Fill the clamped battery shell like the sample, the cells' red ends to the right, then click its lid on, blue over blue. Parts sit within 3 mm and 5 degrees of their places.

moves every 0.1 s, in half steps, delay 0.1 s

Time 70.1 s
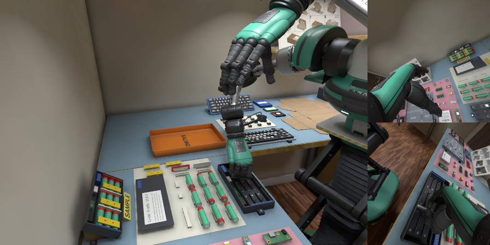C524 R548623418503598517512517402000t517537606i520552607m507545563r490543556l478542551e567557511 L531527365500600500590500543096t515512623i521394624m504394625r487393622l472396602e603524323

R500492500
R498484499500500492500
R498480499502502486500
R498480499503502484500
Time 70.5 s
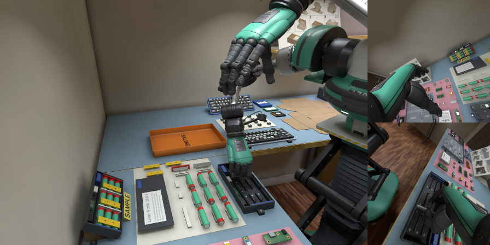C524 R548621418506598518512517402000t517537606i520552607m507545563r490543556l478542551e566556510 L531527365500600500590500543096t515512623i521394624m504394625r487393622l472396602e603524323

R498484499502500486500
R498488499
R500494500501500496500
hold
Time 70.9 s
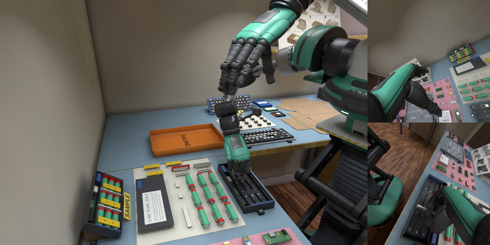C524 R548619418514597518513517402000t517537606i520552607m507545563r490543556l478542551e565557509 L531527365500600500590500543096t515512623i521394624m504394625r487393622l472396602e603524323

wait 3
R500500500
hold
hold
R500500500499500502500
R500502500501500502500
R502504501501500502500
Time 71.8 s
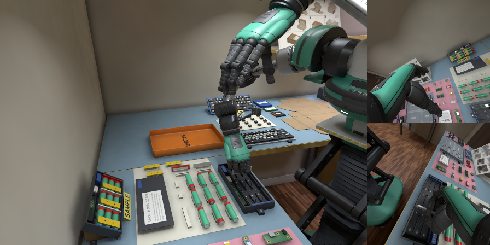C524 R548619418514597519513517402000t517537606i520552607m507545563r490543556l478542551e565557509 L531527365500600500590500543096t515512623i521394624m504394625r487393622l472396602e603524323

R502508499501500502500t502505498
R502510499
R502510501
R500510500
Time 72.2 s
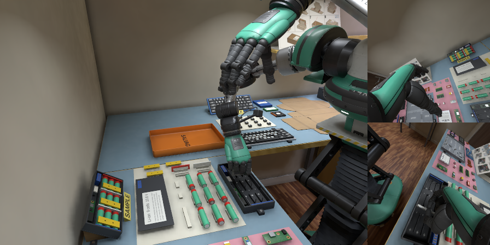C524 R548620418513597520513518403000t518537607i520551607m507545563r490543556l478542551e565557509 L531527365500600500590500543096t515512623i521394624m504394625r487393622l472396602e603524323

R500510500
R501510498
R502510501
R502512501
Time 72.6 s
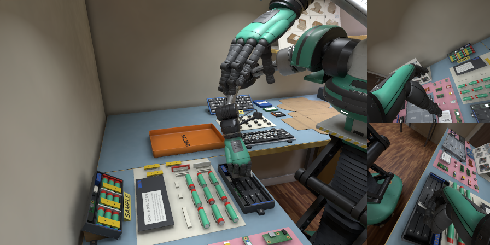C524 R548622418513597520513518403000t519537607i520550606m507545563r490543556l478542551e565558509 L531527365500600500590500543096t515512623i521394624m504394625r487393622l472396602e603524323

R499512502
R500510500t500505497i500498500
R500508500t499505497m500500501r500500501l500500501
R500506500i500497499
